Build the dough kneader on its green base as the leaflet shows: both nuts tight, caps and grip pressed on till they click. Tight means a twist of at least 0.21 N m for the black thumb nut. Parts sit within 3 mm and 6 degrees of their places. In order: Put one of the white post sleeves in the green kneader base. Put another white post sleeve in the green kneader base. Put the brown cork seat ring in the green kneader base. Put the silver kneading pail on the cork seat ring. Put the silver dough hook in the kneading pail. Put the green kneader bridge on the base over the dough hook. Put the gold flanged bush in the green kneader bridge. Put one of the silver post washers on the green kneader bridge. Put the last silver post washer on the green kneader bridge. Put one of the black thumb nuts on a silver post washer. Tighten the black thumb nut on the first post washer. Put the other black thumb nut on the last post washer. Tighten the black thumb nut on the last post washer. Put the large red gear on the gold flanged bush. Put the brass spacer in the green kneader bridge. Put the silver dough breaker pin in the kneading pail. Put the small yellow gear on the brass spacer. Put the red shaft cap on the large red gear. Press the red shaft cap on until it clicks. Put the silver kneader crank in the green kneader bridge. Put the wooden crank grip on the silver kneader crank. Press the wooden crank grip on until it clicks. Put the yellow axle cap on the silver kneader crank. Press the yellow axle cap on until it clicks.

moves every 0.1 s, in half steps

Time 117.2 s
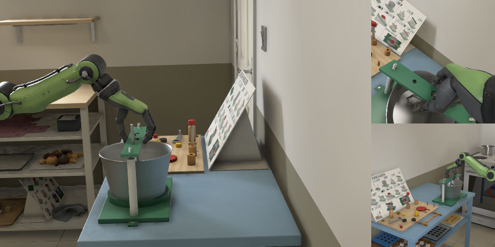C514 R464597610500600499600500501038t515520624i521573625m504573625r487573622e373571623

R498508499
hold
hold
R500502500
R500500500t501529492
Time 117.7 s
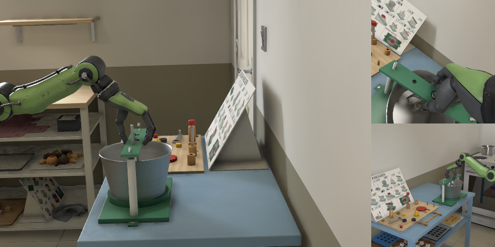C514 R464597610501600499600499501038t515520624i521573625m504573625r487573622e372571623

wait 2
R499500502
R501500503
hold
R499500502
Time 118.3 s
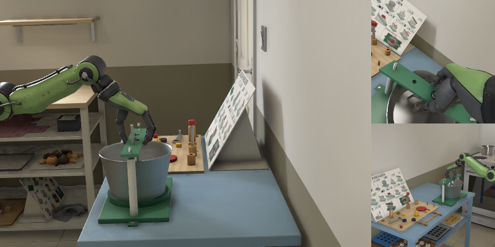C514 R464597610500600499600500501038t515520624i521573625m504573625r487573622e372571623

R498500499
hold
R498500496
R499500494
R500500496
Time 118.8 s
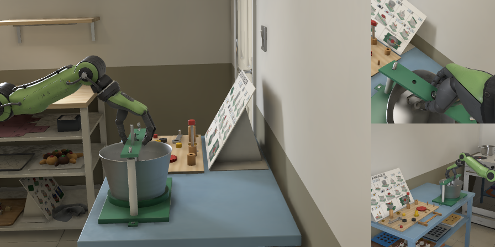C514 R464597610500600499600500501038t515520624i521573625m504573625r487573622e372571623

hold
R503500499500500500500
R502500501
R501502503
